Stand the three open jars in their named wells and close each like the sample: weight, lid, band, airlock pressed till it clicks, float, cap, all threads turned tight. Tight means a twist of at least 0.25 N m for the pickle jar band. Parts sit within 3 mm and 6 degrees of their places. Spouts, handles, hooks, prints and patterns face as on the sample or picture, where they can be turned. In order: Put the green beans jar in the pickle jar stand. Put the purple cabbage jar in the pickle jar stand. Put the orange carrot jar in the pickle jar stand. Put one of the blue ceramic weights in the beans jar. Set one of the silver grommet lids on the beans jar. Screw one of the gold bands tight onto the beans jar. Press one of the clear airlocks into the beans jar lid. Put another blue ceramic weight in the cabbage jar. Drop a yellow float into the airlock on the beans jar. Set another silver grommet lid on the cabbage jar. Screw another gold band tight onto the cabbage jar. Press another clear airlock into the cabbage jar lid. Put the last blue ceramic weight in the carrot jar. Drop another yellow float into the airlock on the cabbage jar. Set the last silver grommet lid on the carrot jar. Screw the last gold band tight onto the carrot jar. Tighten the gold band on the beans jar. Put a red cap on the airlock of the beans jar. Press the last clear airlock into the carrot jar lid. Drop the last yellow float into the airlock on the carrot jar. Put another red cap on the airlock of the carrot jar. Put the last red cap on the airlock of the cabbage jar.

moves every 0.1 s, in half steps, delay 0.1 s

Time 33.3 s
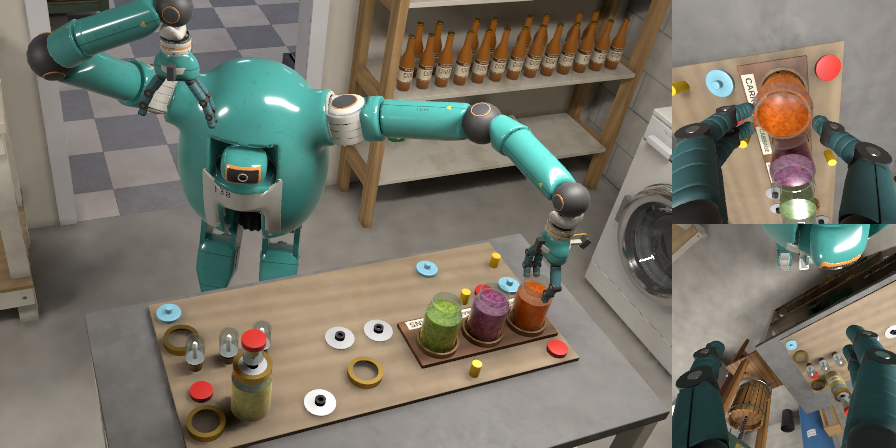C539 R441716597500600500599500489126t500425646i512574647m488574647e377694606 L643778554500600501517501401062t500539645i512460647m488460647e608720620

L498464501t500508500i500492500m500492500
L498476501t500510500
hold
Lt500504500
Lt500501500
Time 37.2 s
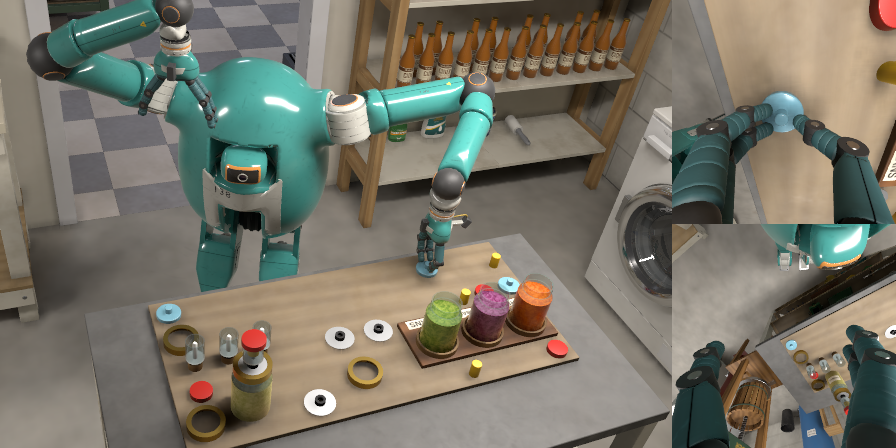C539 R441716597500600500599500489126t500425646i512574647m488574647e377694606 L590805595500600500523500403017t500516646i512481647m488483647e612723663

L500504500t500494500i500506500m500506500
Lt500494500i500506500m500506500
L500500500t500494500i500506500m500506500
Lt500500499i500503499m500501499
Lt500494497i500505498m500504498
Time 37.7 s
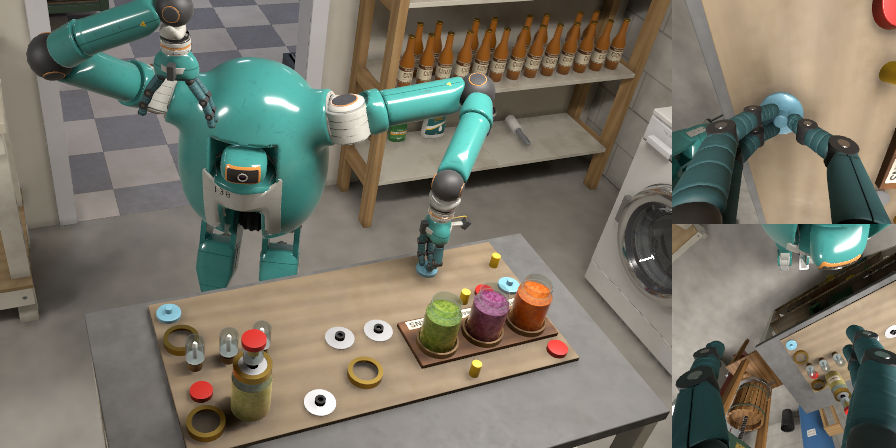C539 R441716597500600500599500489126t500425646i512574647m488574647e377694606 L590806595500600500523500403006t500511647i512487648m488489648e612723663

Lt500489494i500508496m500507496
Lt500485493i500510496m500510496
Li500510496
L500498500m500508497
L500492500
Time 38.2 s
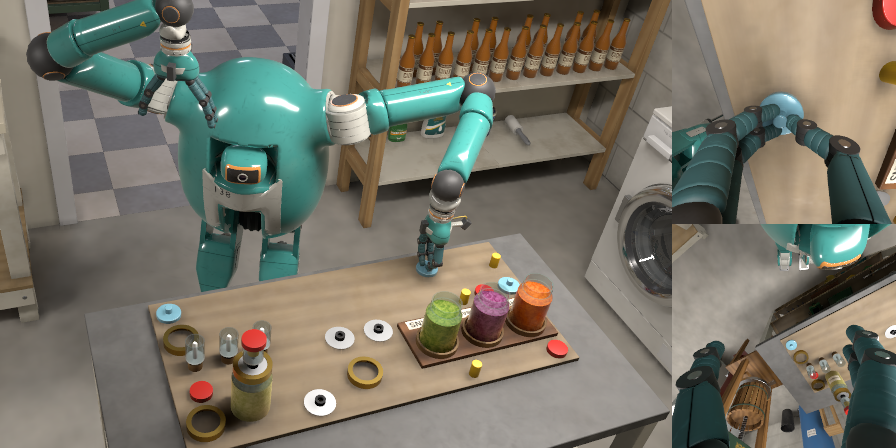C539 R441716597500600500599500489126t500425646i512574647m488574647e377694606 L590806595500600500523500403004t500510645i512488647m488491646e612723663

L500484500
L499468496
L499452490e501508502
L501438475e504506486
L500430458e505496467
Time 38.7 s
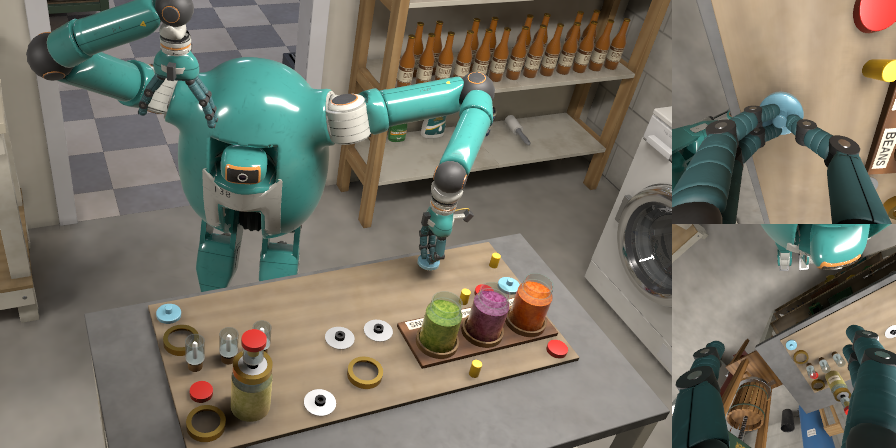C539 R441716597500600500599500489126t500425646i512574647m488574647e377694606 L590796593500600500523500403003t500510645i512488647m488491646e612724664

L498428444e506488448
L498430434502498499500e506490434
L499432425
L499438423
L499444419
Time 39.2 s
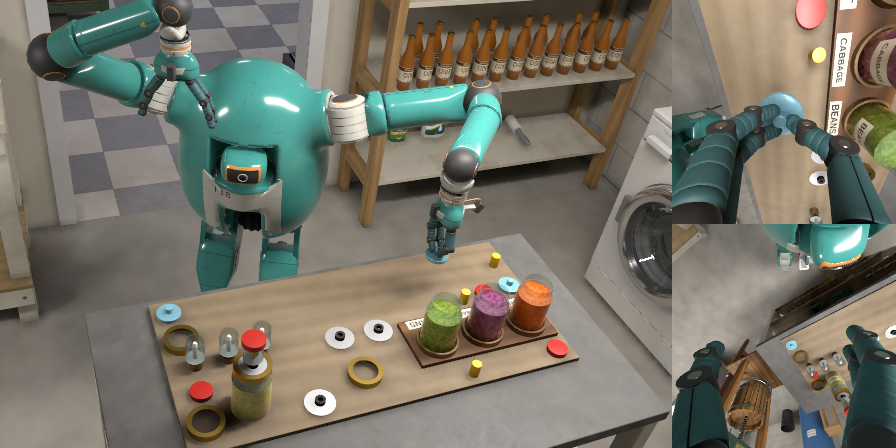C539 R441716597500600500599500489126t500425646i512574647m488574647e377694606 L590777575500600501524501403003t500510645i512488647m488491646e613720646

L498450415
L499456411i500511495
L499462409
L498470407
L498482407e465482416
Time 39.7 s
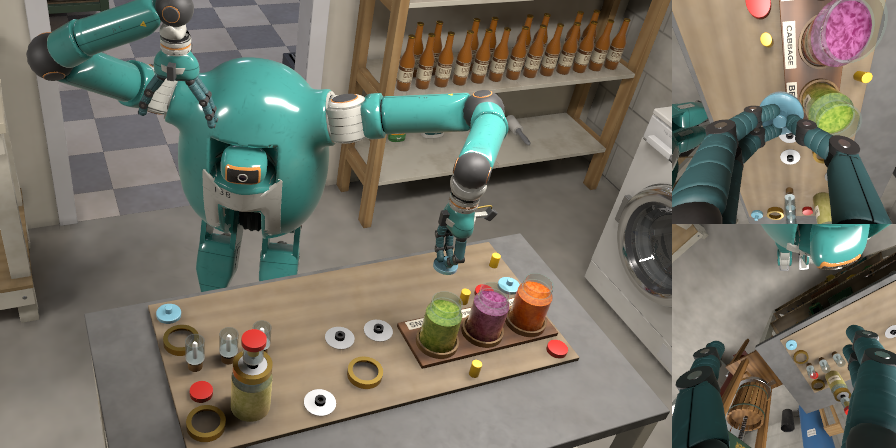C539 R441716597500600500599500489126t500425646i512574647m488574647e377694606 L590766551500600501524501403003t500510645i512488646m488491646e608715623

L499496417499498498500
L499504432498498499500
L501514452
L501514468
L502508485
